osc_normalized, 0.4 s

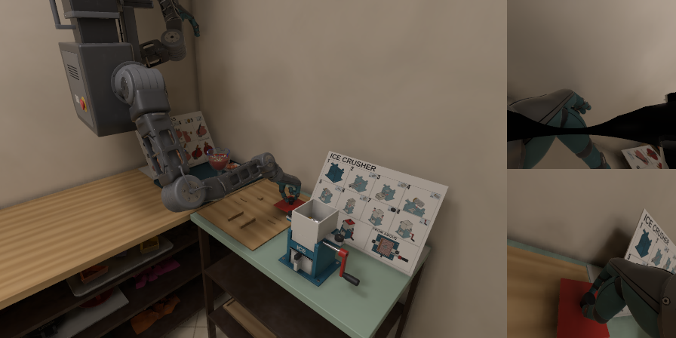R 523 -401 931, 12 -6 -99, 90 -41 14, 11, tips 15 29 124, 15 64 125, 6 44 64, -10 42 57. L 532 393 1544, 0 0 -100, -100 0 0, 96, tips 15 12 123, 21 -106 124, 4 -106 125, -13 -107 122. Base. Camera -262 -1113 1551, 57 70 -42, 77 -63 0

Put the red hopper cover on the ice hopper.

[-0.003, 0.000, 0.546, 0.000, 0.000, 0.000, 1.00, 0.000, 0.000, 0.000, 0.000, 0.000, 0.000, 0.000, 0.006, -0.005, 0.000, 0.006, -0.006, 0.000, 0.000, 0.000, 0.000, 0.000, 0.000, -1.00, 0.000, 0.000, 0.000, 0.000, 0.000, 0.000, 0.000, 0.000, 0.000, 0.000, 0.000, 0.000, 0.000, 0.000, 0.000]
